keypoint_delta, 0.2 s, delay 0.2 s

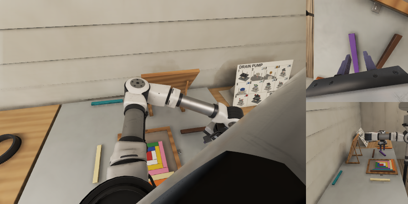R 283 587 261, -3 100 -1, -65 -1 76, 38. Base. Camera 660, 0 73 68, 100 0 0

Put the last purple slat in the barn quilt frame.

R524509504503500496515502505 B500500500
